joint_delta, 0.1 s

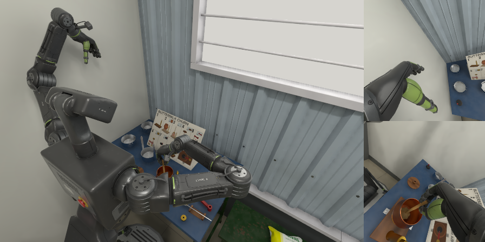R joints 88 51 -96 126 96 -48 -19, 334 -70 221, 1 1 -100, 0 100 1, 4, tips 15 38 124, 24 59 126, 6 54 124, -10 41 60, -21 40 55. L joints 153 53 -96 69 85 -115 29, 393 432 684, 0 0 -100, -92 -39 0, 96, tips 15 12 123, 21 -106 124, 4 -106 125, -13 -107 122, -28 -104 102. Torso joints 457. Base. Camera -165 -481 961, 70 42 -58, 53 -85 2

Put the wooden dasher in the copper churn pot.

R501501501500503498499536t500481500i501516499m500521501r500499503l501499502
